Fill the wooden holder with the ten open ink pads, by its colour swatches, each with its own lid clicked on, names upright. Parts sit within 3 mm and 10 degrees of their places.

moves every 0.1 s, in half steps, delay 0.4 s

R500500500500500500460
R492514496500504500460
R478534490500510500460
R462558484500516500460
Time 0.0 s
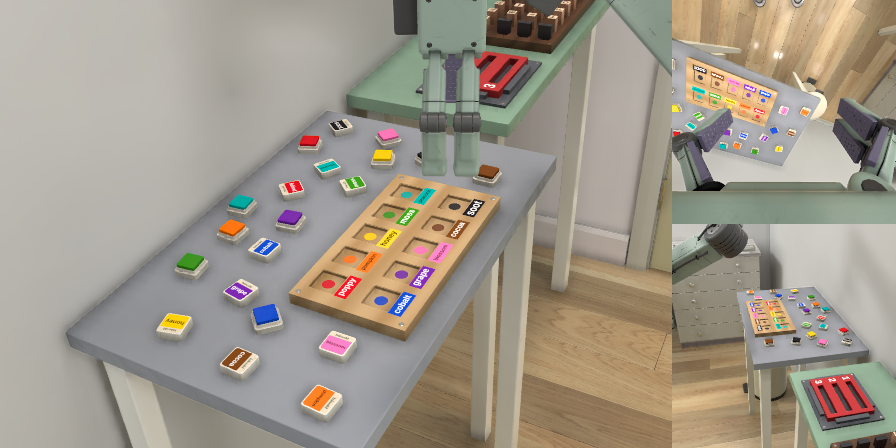C535 R520588405500600500485500401120e565565474

R448578478500518500460
R442588474500518500460
R438592472500520502460
R440590472500520502467e462520484
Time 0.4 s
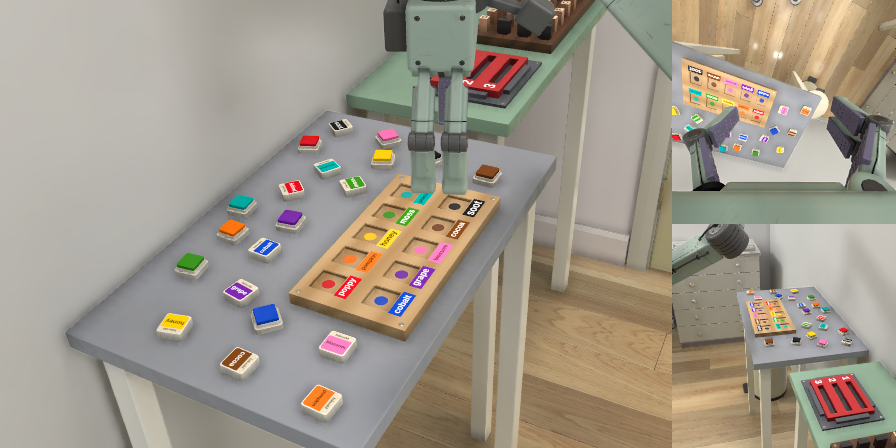C535 R515595404500600500478500402100e563567473

R438592472498518502500e458524480
R438592474498518502500
R438592474500518502500
R446582476500518502500
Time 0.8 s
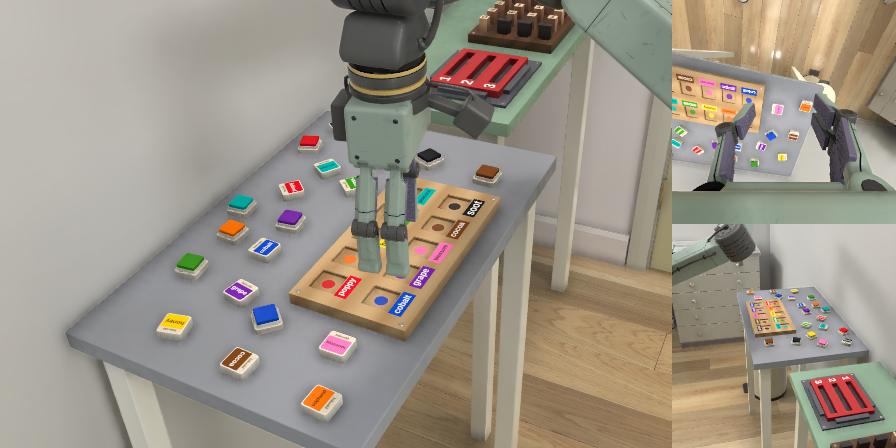C535 R503614398501600501465501406063e554571470

R454570478498520502500
R466550484498518502500
R480528492500512502500
R490512496500506502500
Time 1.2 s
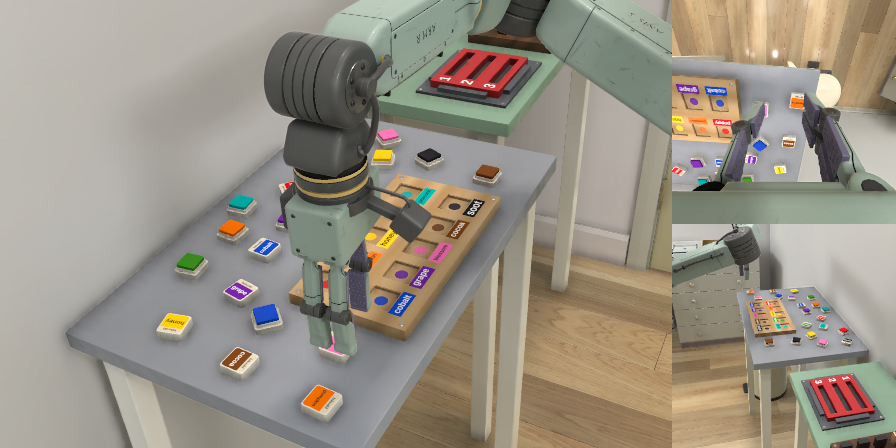C535 R491633393501600501453501412049e544578465

hold
hold
R500500500
hold
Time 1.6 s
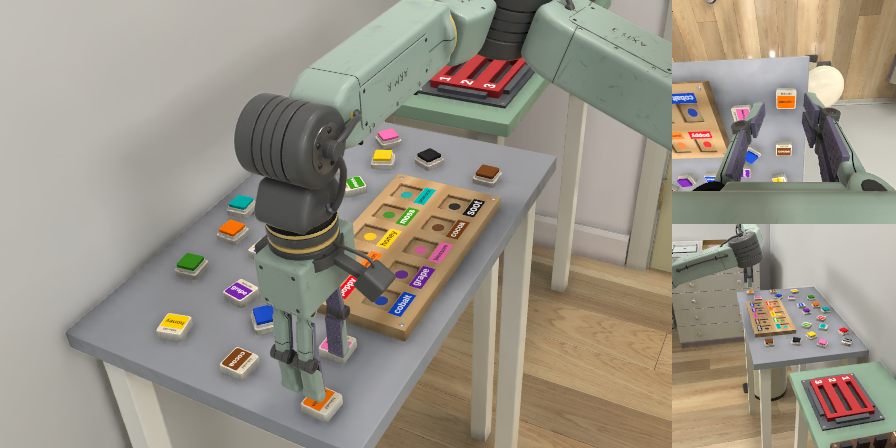C535 R485640390500600500445500417049e540581462

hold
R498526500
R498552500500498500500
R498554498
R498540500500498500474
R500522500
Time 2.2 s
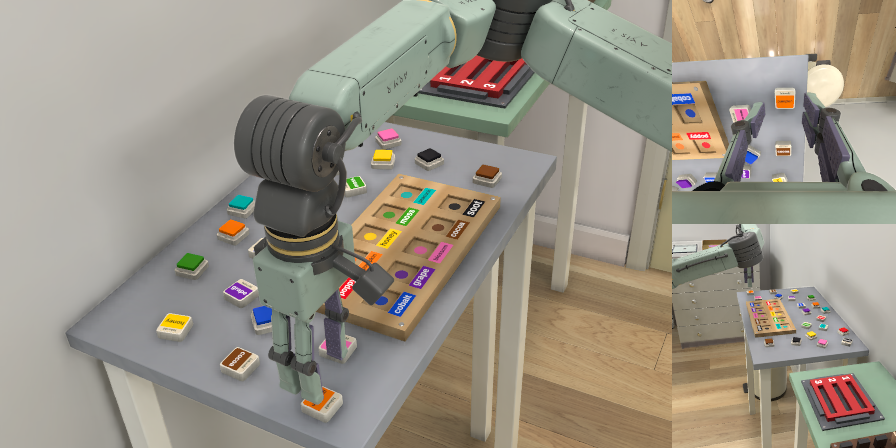C535 R485642391500600500444500417049e540582462

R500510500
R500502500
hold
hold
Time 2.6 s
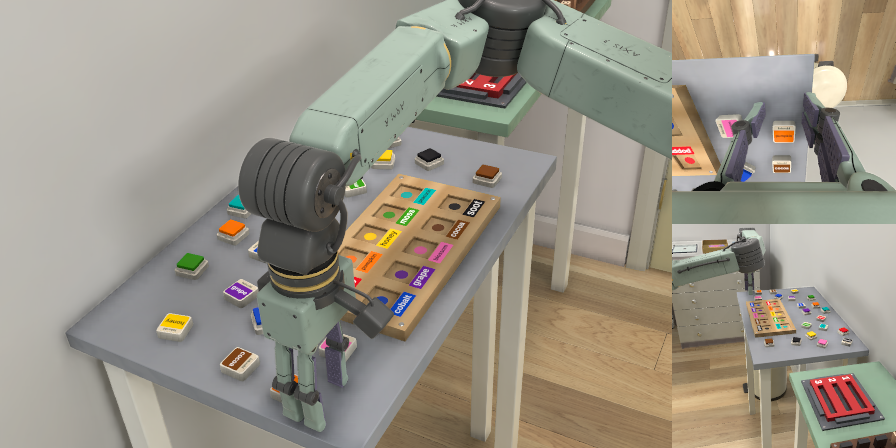C535 R485651390500600500446500416042e539586463

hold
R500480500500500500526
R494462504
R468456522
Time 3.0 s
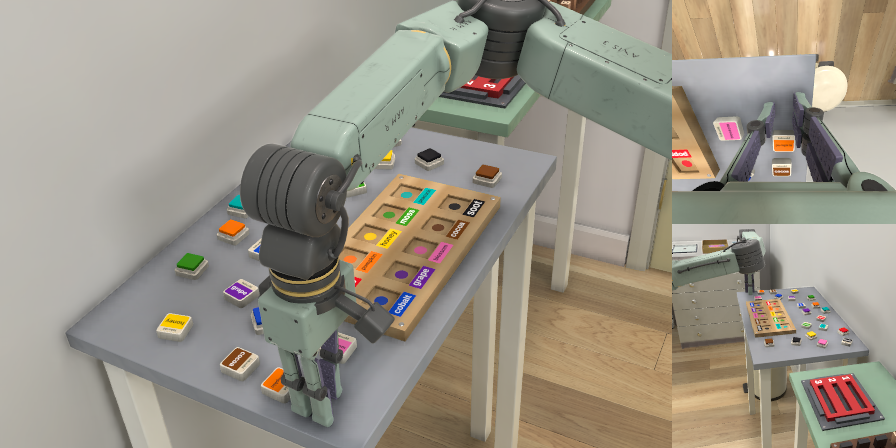C535 R485652390500600500446500416023e539587463

R444466538
R446478534
R464488522
R486496510
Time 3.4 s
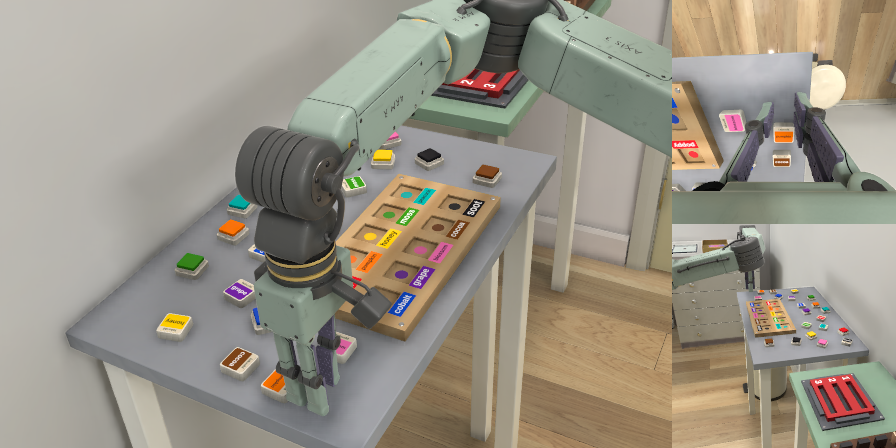C535 R482645392500600500446500416033e539584463

hold
R500500500
hold
hold
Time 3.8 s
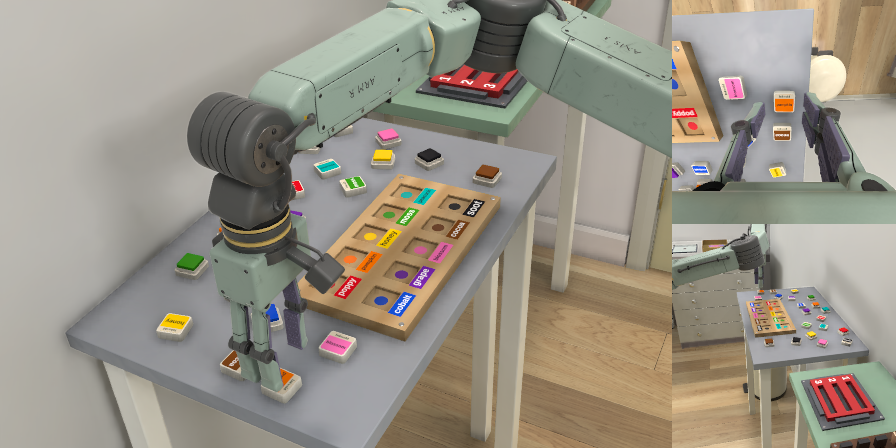C535 R474642397500600500446500416049e538584461

R498520500
R498538500500502500500
R500544500
R500538500500502500474
R500522500
R500510500
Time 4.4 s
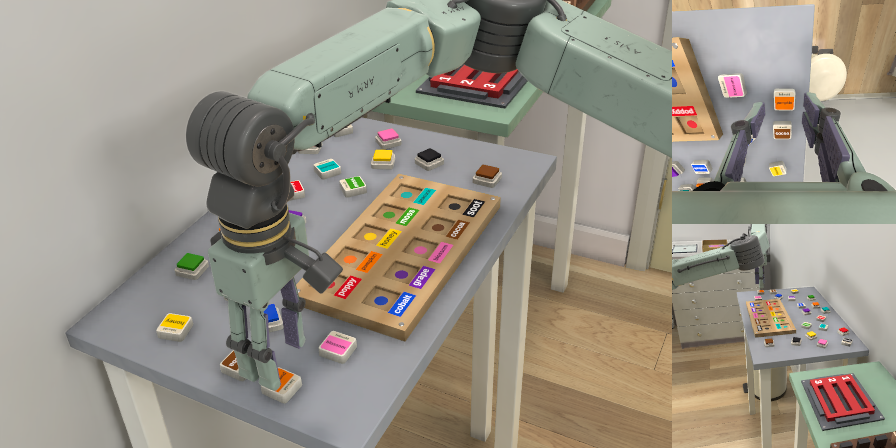C535 R474645398500600500445500416049e538586462

hold
hold
hold
hold
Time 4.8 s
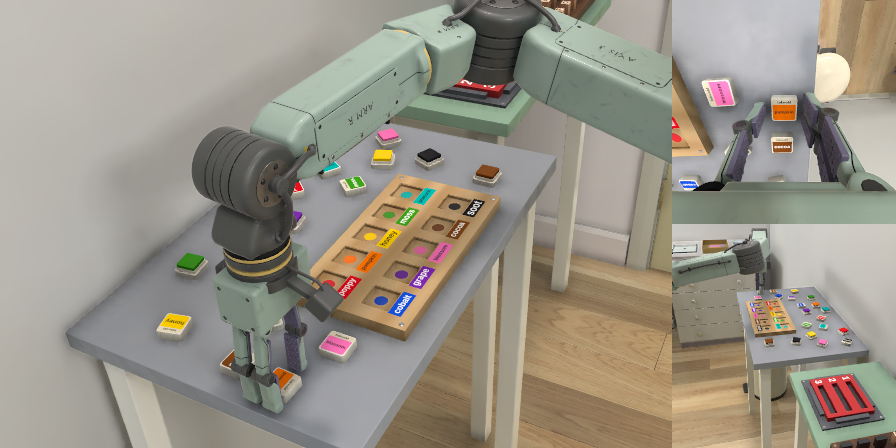C535 R474651397500600500444500417040e537588462

hold
R500478500
R500456502
R496444516500512500500
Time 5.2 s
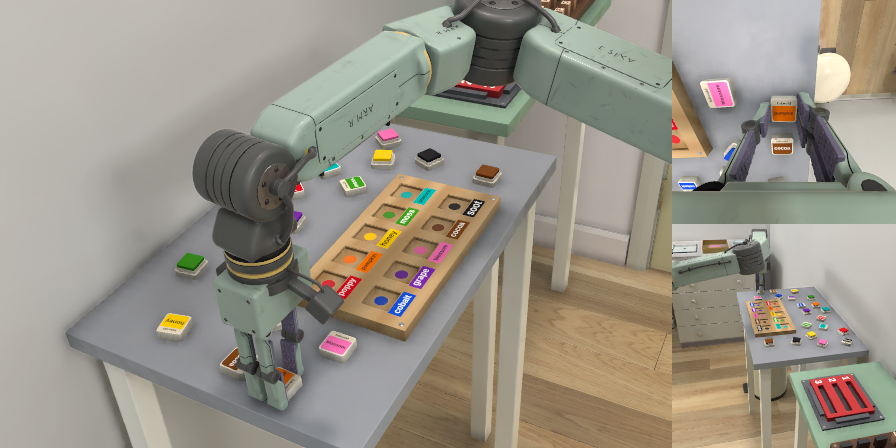C535 R474651398500600500444500417032e537588462

R492446530500526500500
R488460548500534500500
R484478558500536500500
R482490566500538500500
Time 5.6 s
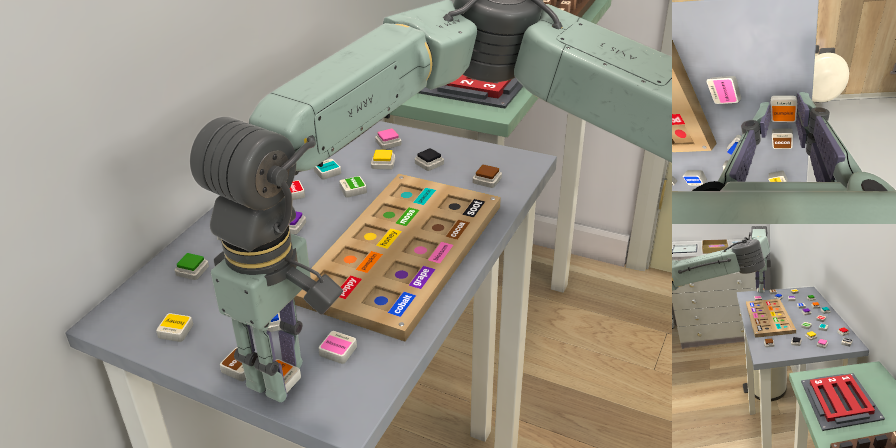C535 R474646398500600500444500417032e538585462

R482498568500538500500
R482500564500538500500
R482500566502538500500
R482500566502536500500
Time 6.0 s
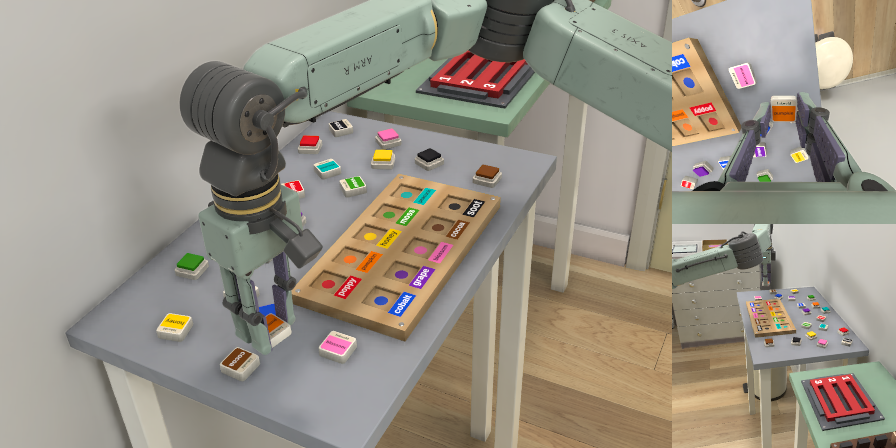C535 R471638409500600500425500434032e543582465

R482502566500536500500
R482500564500538500500
R482500564502538500500
R482500566502538500500
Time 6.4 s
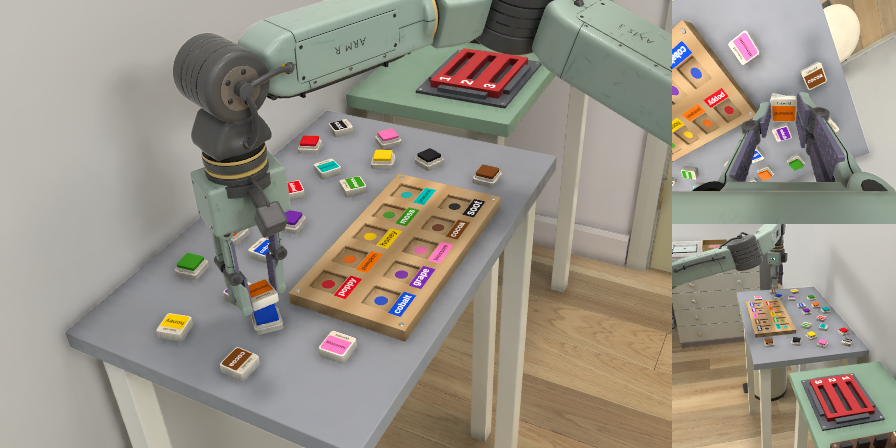C535 R467638423500600500410500457032e546581468

R482500566500536502500
R482500564500536502500
R482500562500536500500
R482500564502538500500
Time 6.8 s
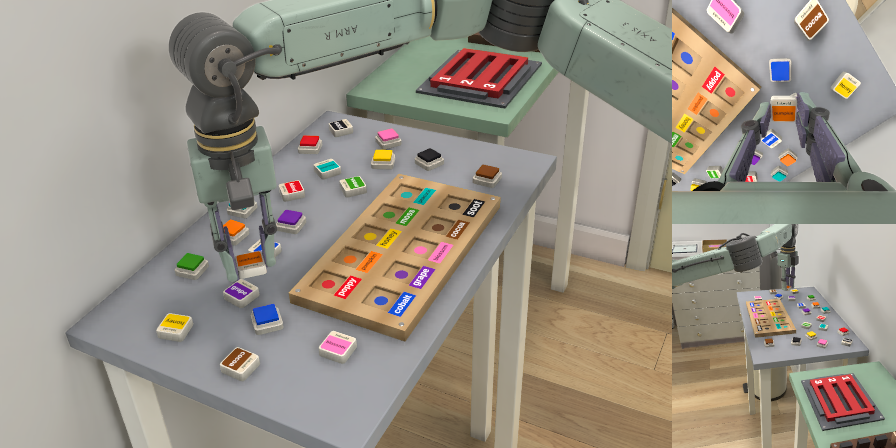C535 R464638436501600500401501483032e547582470

R482502564502538500500
R482500566502538500500
R482500562500536500500
R486500554500536502500
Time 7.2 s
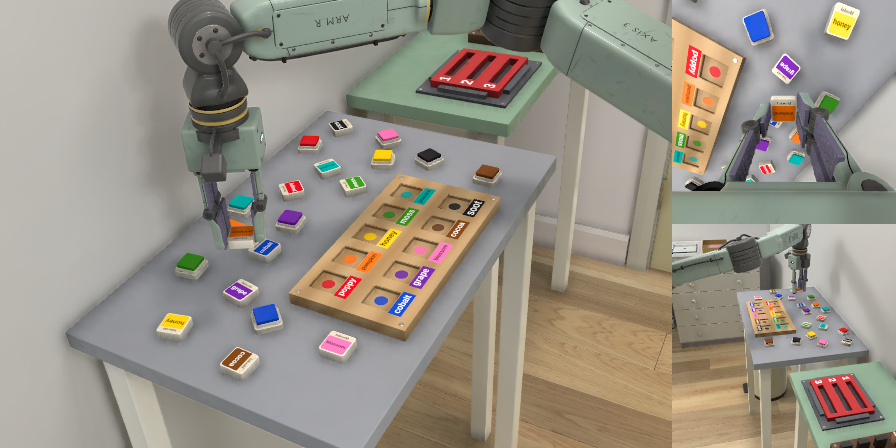C535 R460638449500600499400500507032e548582470

R488500544502536502500
R492500528502528500500
R494500516500520500500
R498500506500512500500
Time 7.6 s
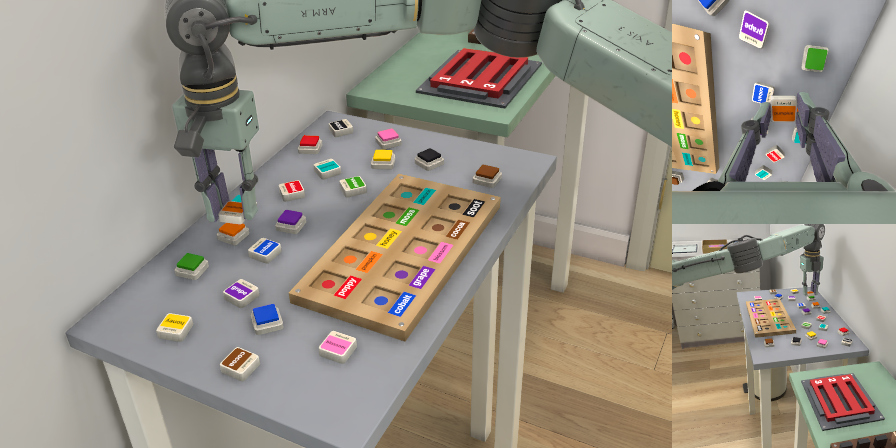C535 R456638464501600500407501538032e546584469

hold
hold
R500500500
hold
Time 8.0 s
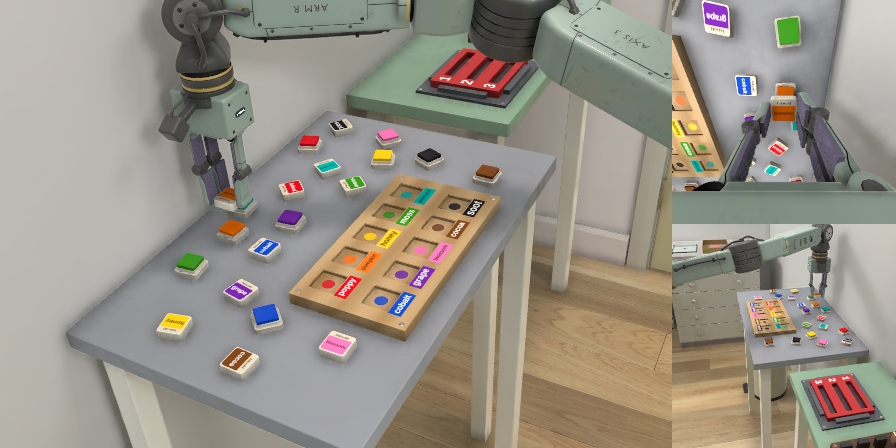C535 R455638469500600500416500554032e545584468

hold
R498518496
R494534492
R494540492
R496532496
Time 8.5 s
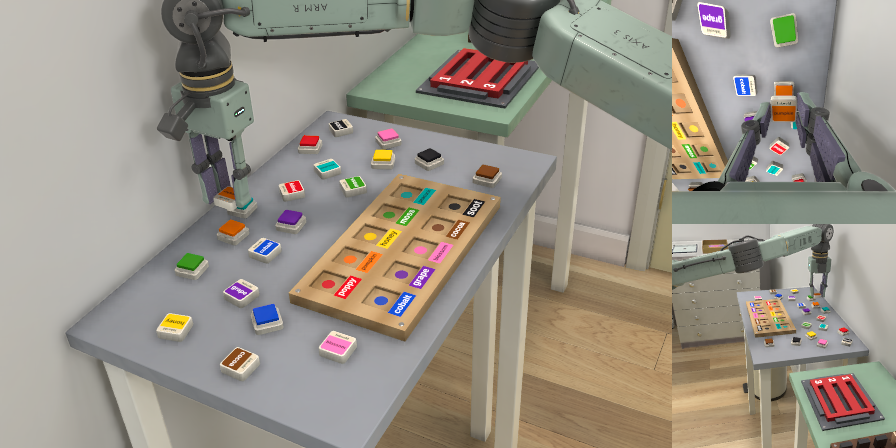C535 R455638470500600500417500555032e545584468

R500526498
R500520500
R500516500
R500514500
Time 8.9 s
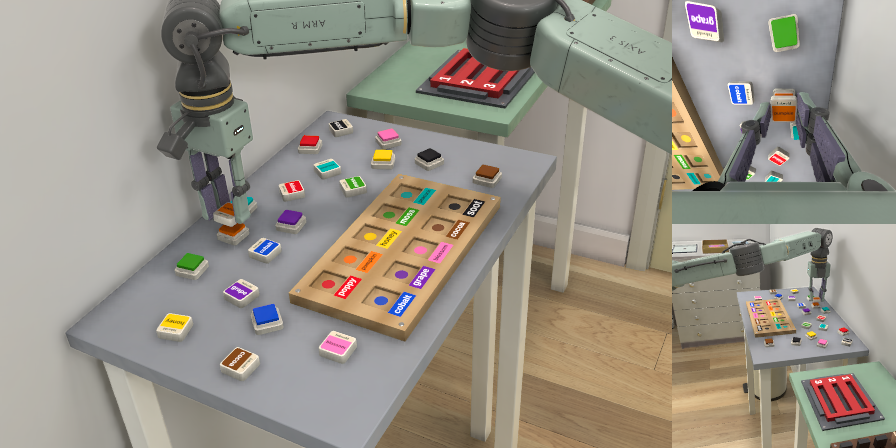C535 R454645468500600500417500555032e544587468

R500520500
R500526500
R500538500
R500546500
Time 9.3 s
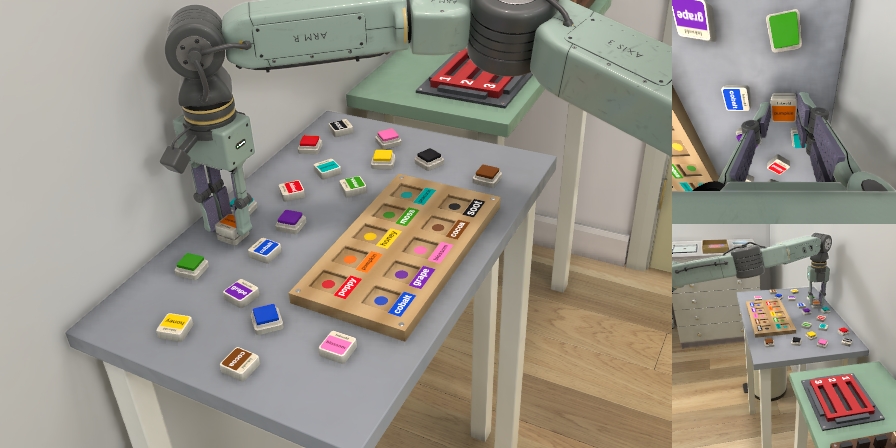C535 R454649468500600500417500555032e544589469

R500548500
hold
hold
R500502502
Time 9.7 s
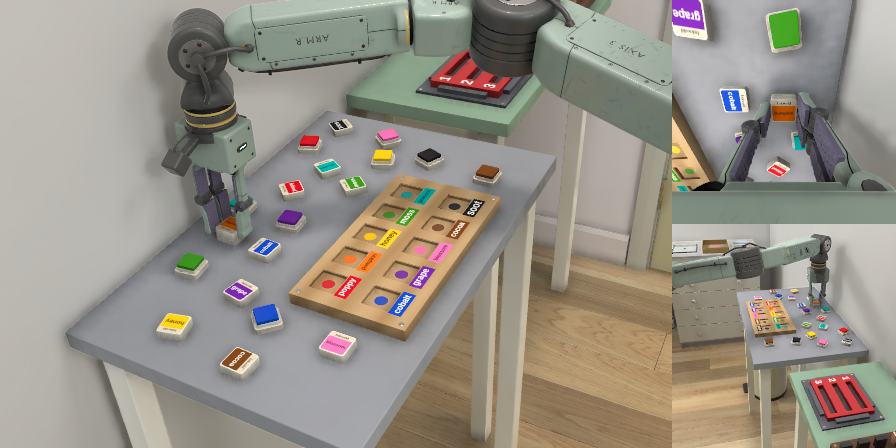C535 R454649468499600500417499555032e544590469

R500458500500502498500
R508434496500514500500
R520434490500526500500
R530464486500534500500
R534484482498538500500e534470518
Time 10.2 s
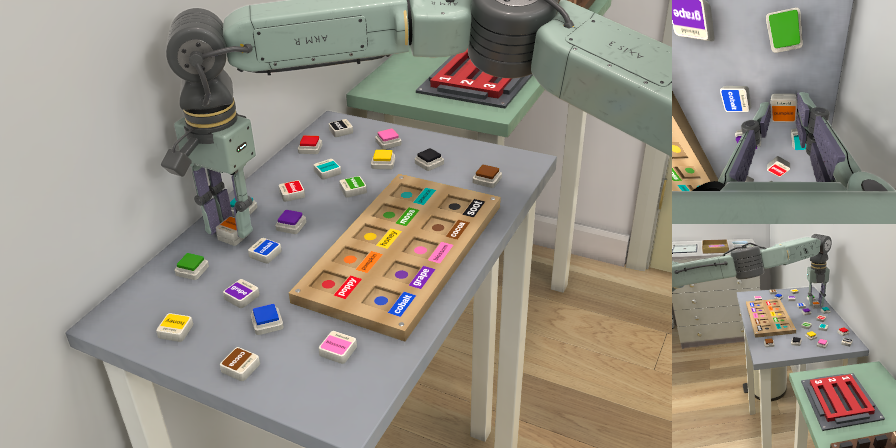C535 R453647468500600500417500556032e544588469

R542492480500540500500
R542496480500540500500
R540500478498540498500
R540502478498540498500
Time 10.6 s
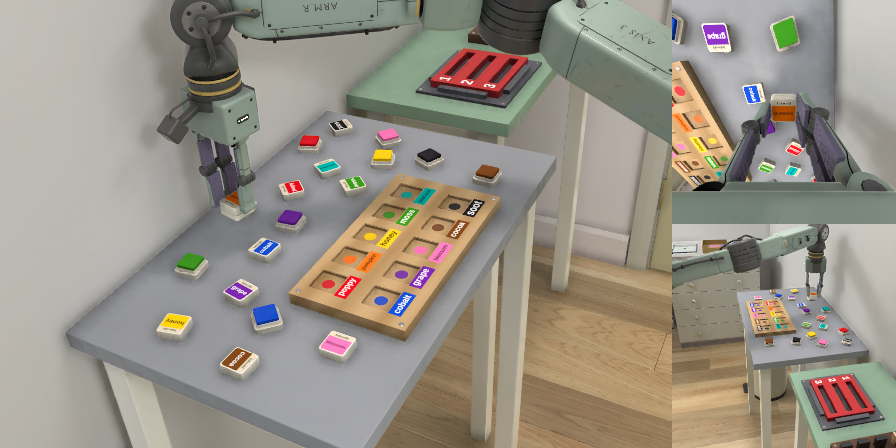C535 R459638465500600500432499573032e550581471

R540500480500540500500e530498520
R540500480500540500500e532504522
R540500482498540500500e530500518
R540502480498540498500e528504518
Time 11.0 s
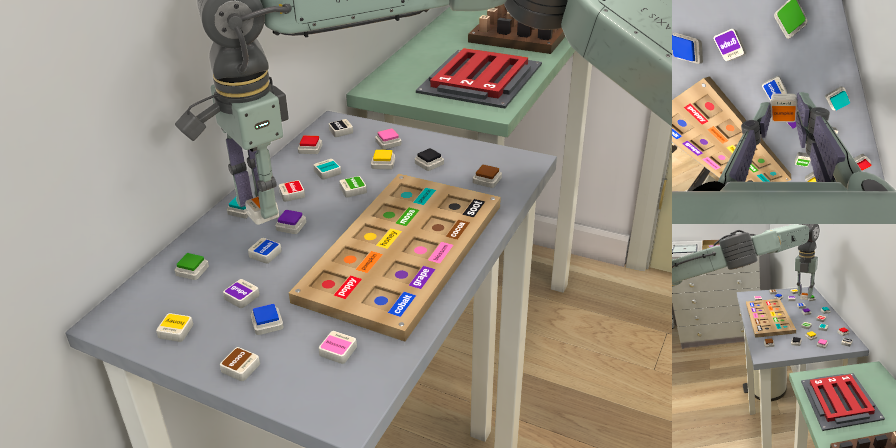C535 R468637461500600500456500590032e557576475

R540500480500540498500e526512518
R540500480500540500500e528504516
R538500480500540500500
R540500480498540500500e526498512
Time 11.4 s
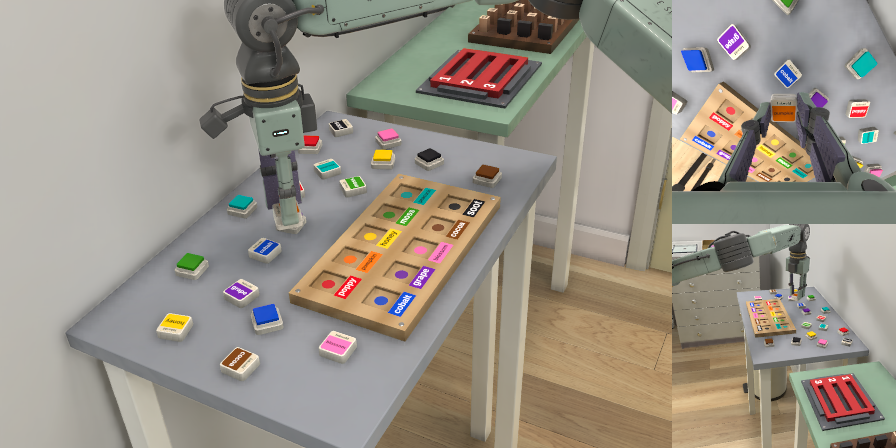C535 R476637457500600500484500599032e564577479

R540502480498540498500e524514516
R540502480498540498500e526510514
R534502482500540500500
R526502488500538500500
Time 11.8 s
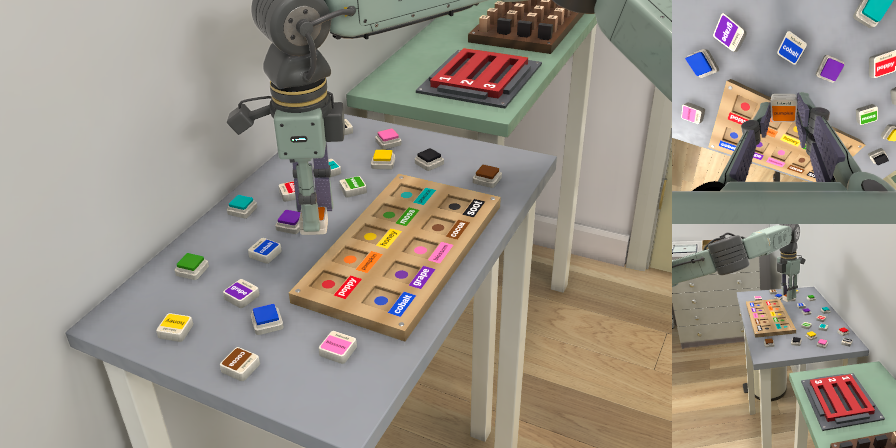C535 R484637453500600501510499599032e569577481

R516504492500530498500e512498504
R510504496500522498500e502508504
R504502496500512500500e500510504
hold
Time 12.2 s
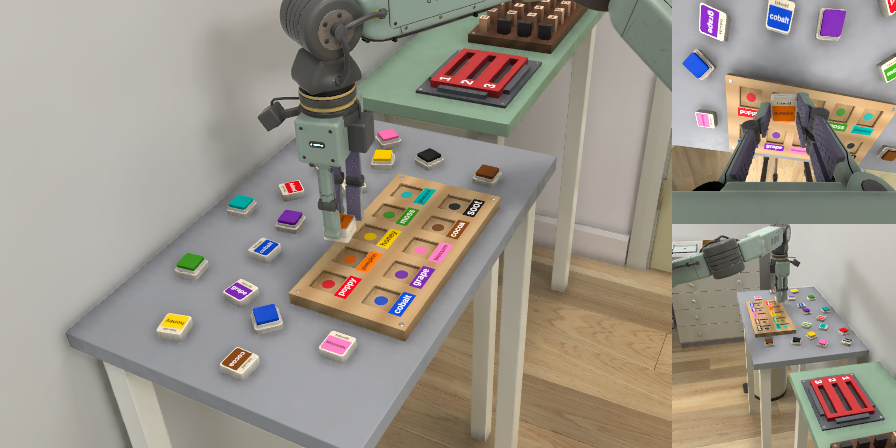C535 R492637449499600500541500591032e576577484

R500500500
hold
hold
hold
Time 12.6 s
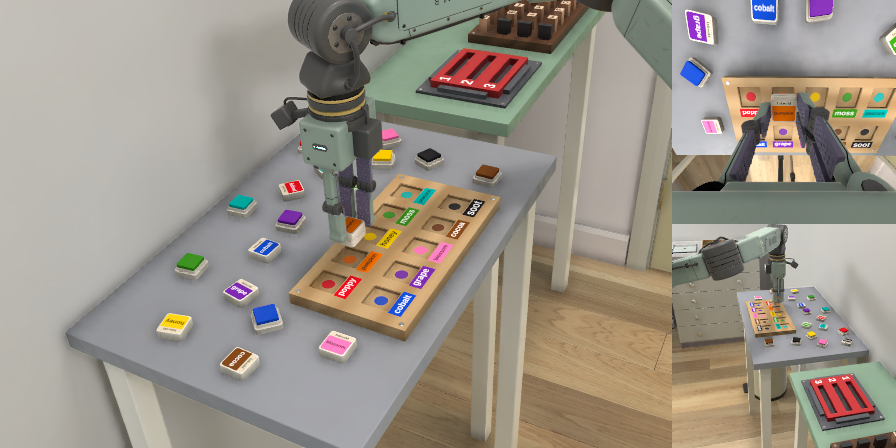C535 R493638448500600500551500586032e576578484

R500514500
R500530500
R498534500
R500528498
R500518498
R500512500
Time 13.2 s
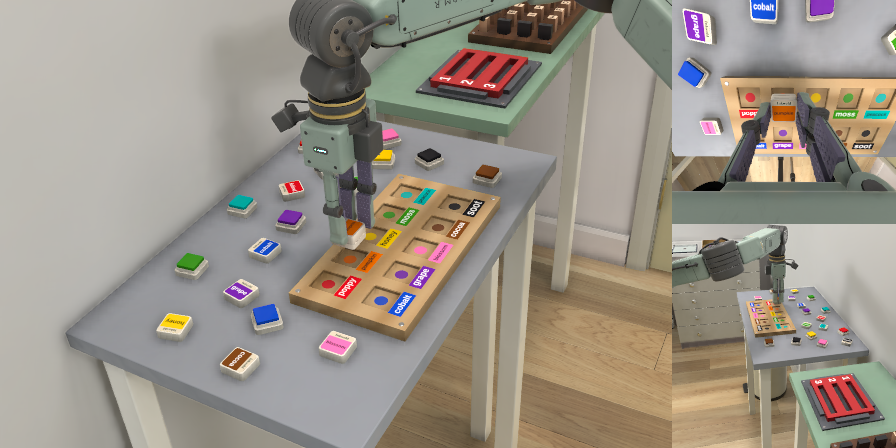C535 R493640448500600500550500586032e576578485

R500510502
R500510500
R500506500
hold
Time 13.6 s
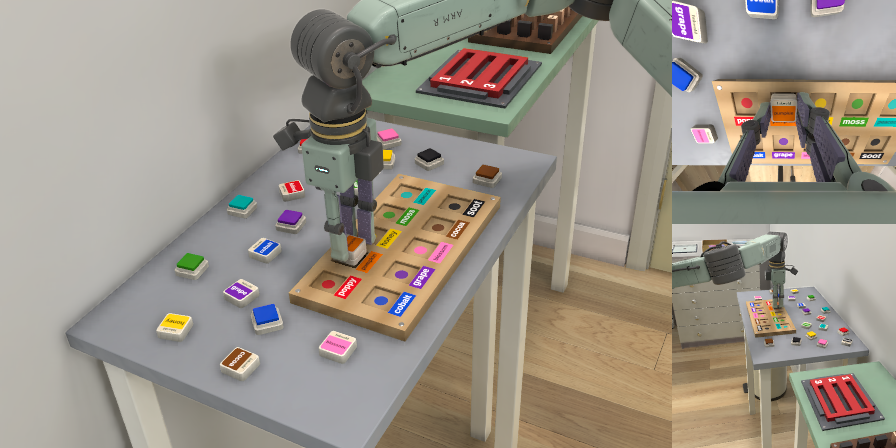C535 R493645448500600500550500586032e575581485

hold
R500502500500500500510
R500500500500500500509
R500498500
R500492500
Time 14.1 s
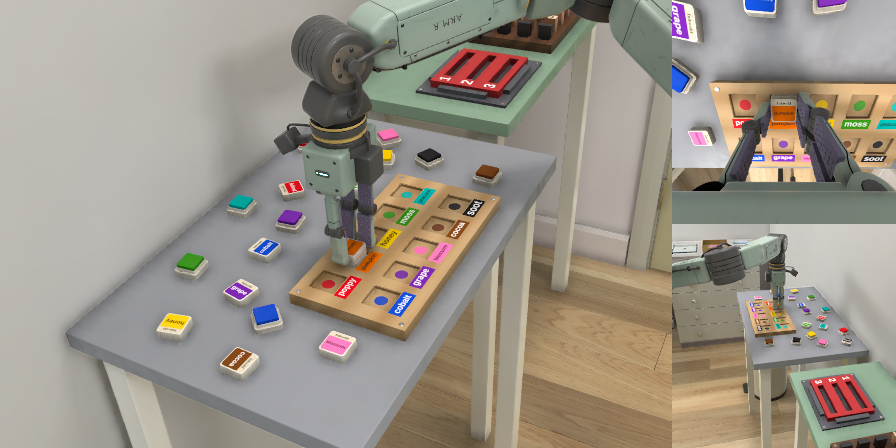C535 R493646448500600500550500586032e575582486

R500476500
R498462500
R480464490500496500500
R458478478500492500508
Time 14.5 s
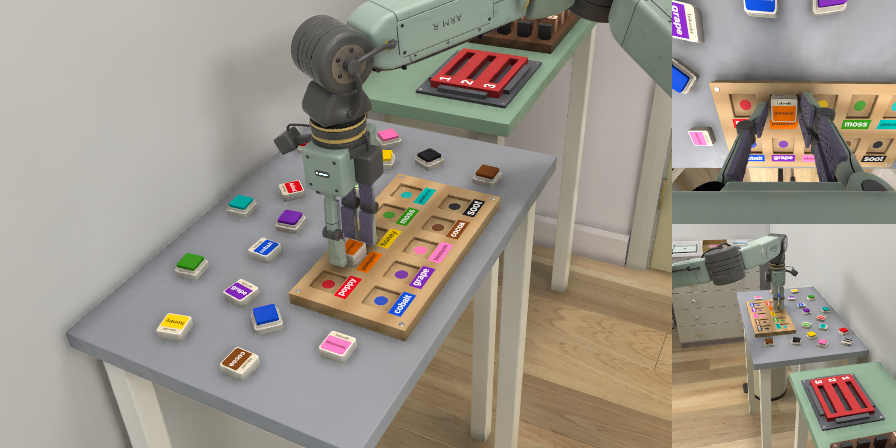C535 R493646448500600500550500586041e575581485

R432490466500492498500
R418494461500492500500
R410498457500490500500
R408500457500488502500
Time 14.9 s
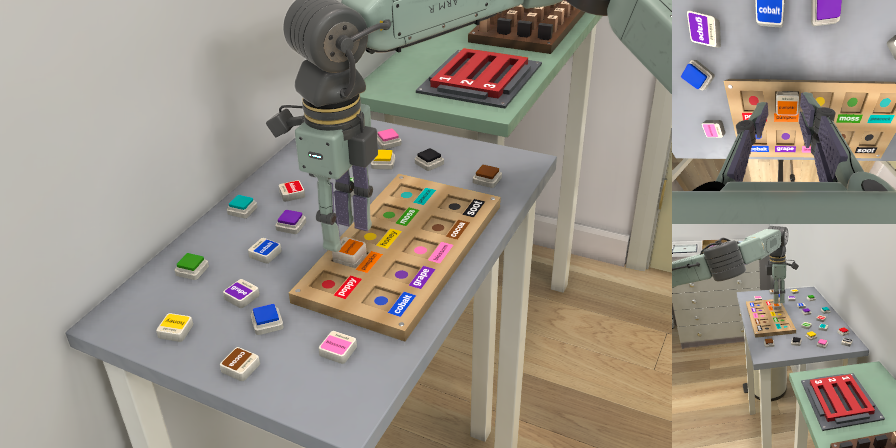C535 R489639446500600500548500588042e571579483

R408502455500490502500
R410500455500490502500
R410504457502490502500
R410508457502490502500
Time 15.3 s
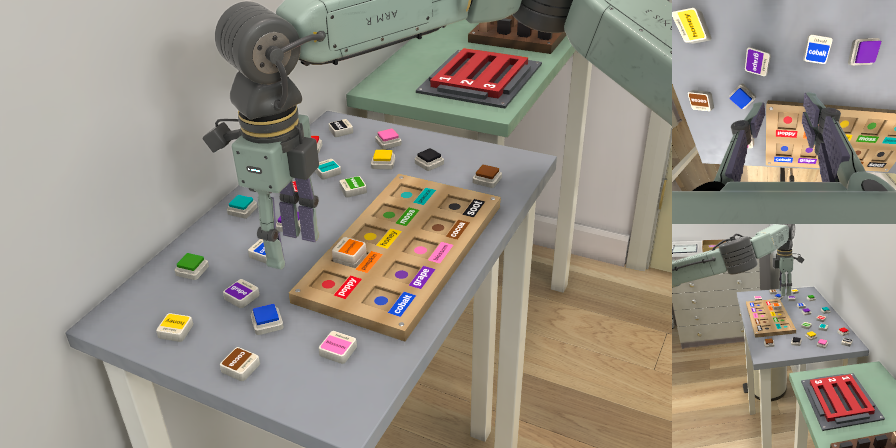C535 R471638437501600500542500591049e553580473

R422514462500490502500
R436516468500490502500
R458512482500492502500
R478510490500494502500
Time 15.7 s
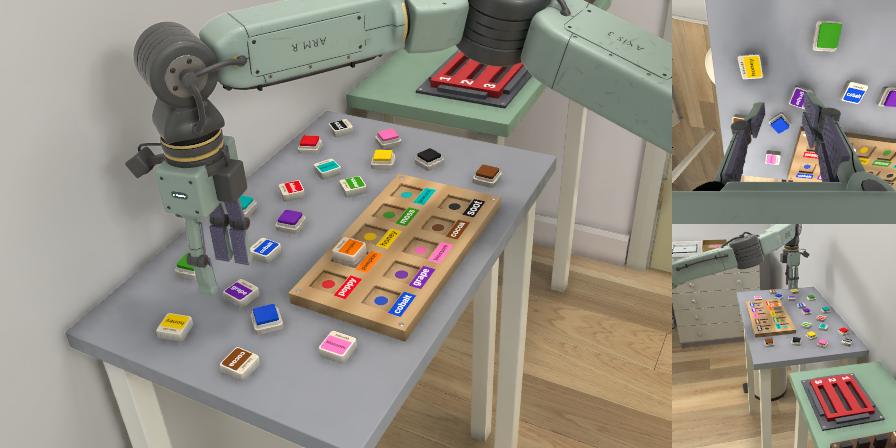C535 R454639429501600500536500593049e540583463

R490506498
R496502500
hold
hold
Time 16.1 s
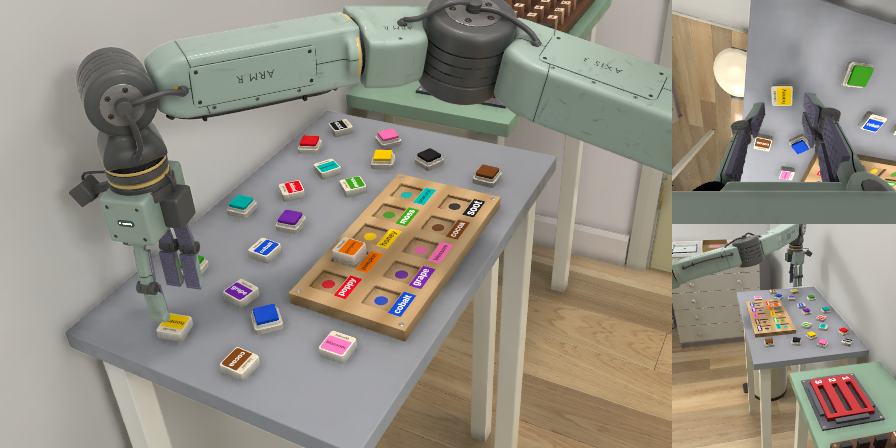C535 R442642423501600500529500596049e528587449

hold
R500520500
R498538500
R498544500
R500536500502500500474
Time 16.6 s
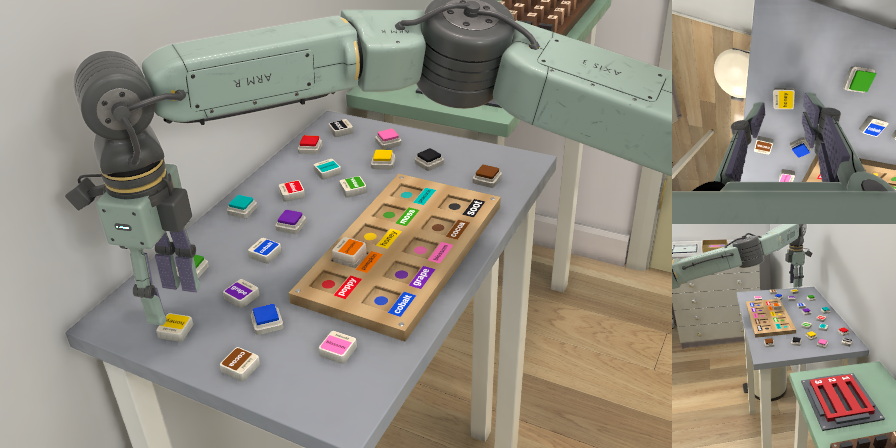C535 R442642423500600500529500596049e528587449

R500522500
R500510500
R500504500
hold
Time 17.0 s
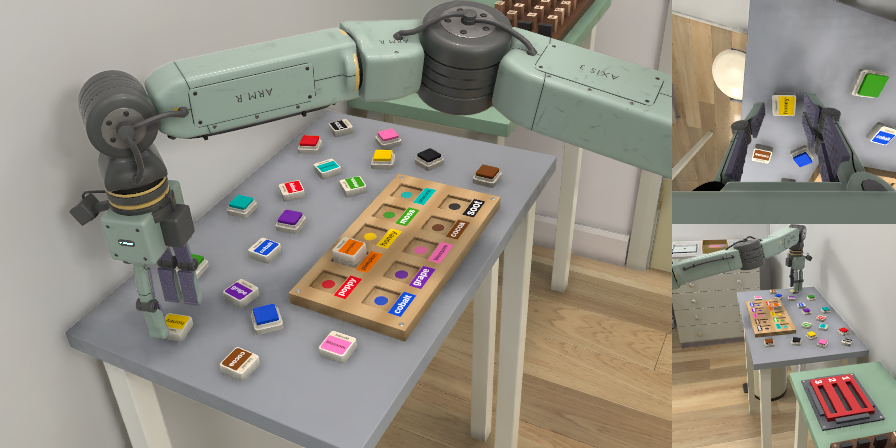C535 R441648423500600500529500596049e528590449

hold
R500478500
R502454502498502500500
R514440518498514500500
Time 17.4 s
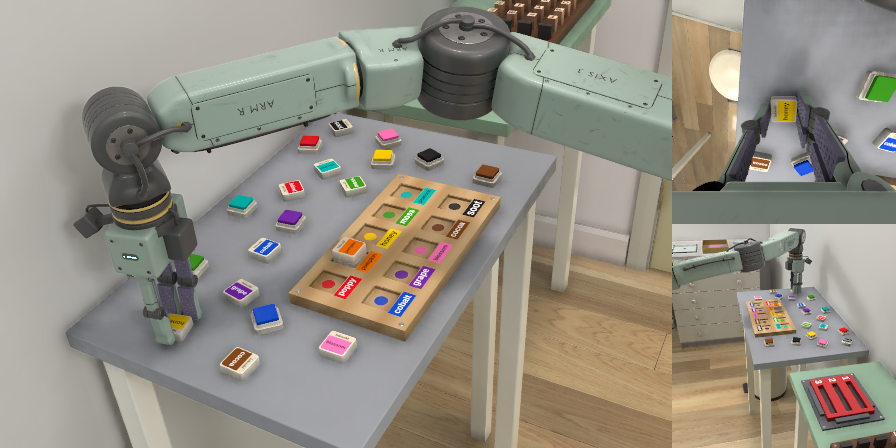C535 R441651423500600501529499596032e527591450

R530444542500526500500
R548460564500534500500
R560478576500538500500
R565492586500540498500
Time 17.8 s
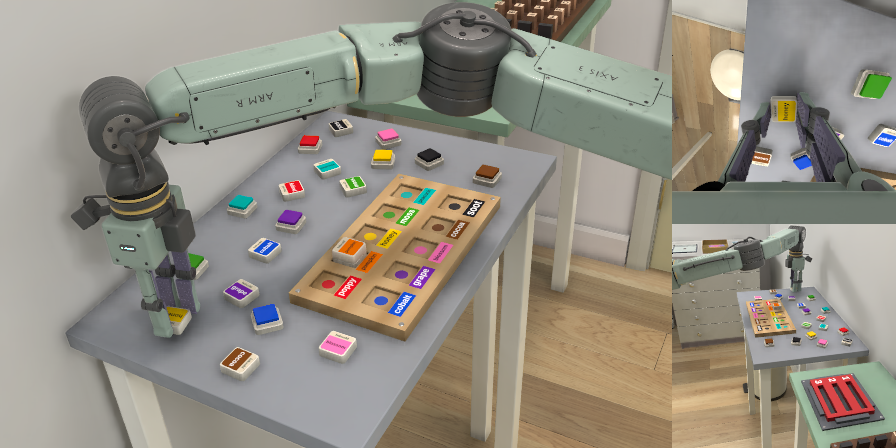C535 R441647423500600500529500596032e528589449

R567498588500540498500
R567502586500538498500
R567500584500538498500
R565500586500538498500
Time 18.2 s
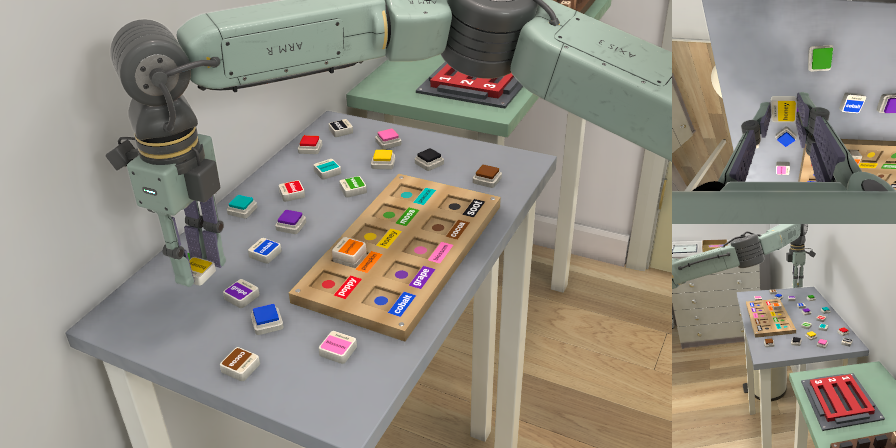C535 R450638435499600500550500587032e537583460

R565500584500538500500
R565500584500538500500
R567500586500538500500
R567500588500538498500
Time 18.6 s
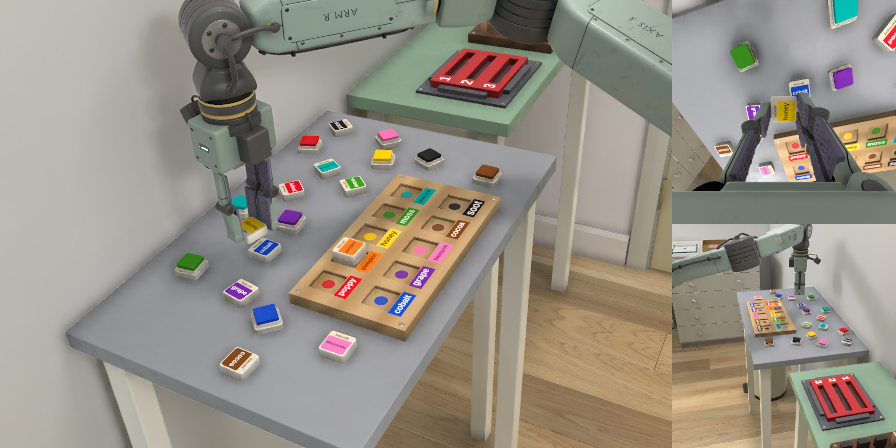C535 R465638453500600500573500568032e553580473

R565500586500538498500
R565500584500538498500e564502522
R567500586500538500500
R567500586500538500500
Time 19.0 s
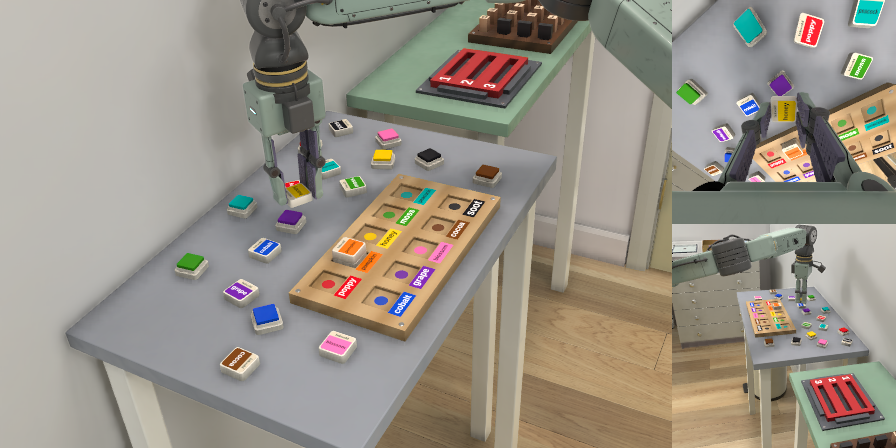C535 R478638471499600500589500545032e569578482

R563500582500538500500
R554500572500538500500
R542500558500538500500
R528500538500530498500
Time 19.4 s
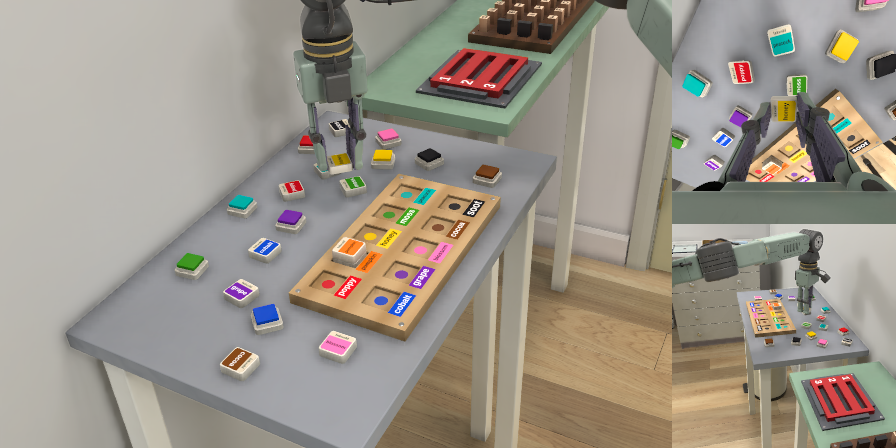C535 R492638489500600500598500519032e583578486

R516500520500520498500
R508500510
R502500504502504500500
hold
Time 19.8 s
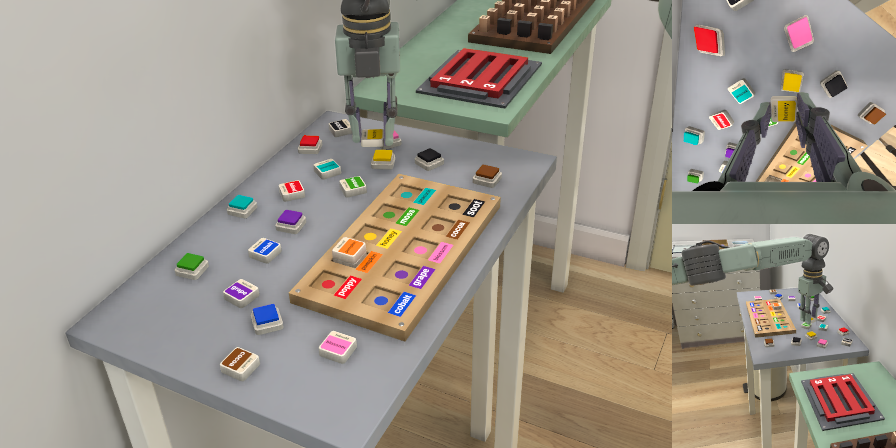C535 R505638505499600500599501488032e594577488

R500500500500500500500
R500500500
hold
hold
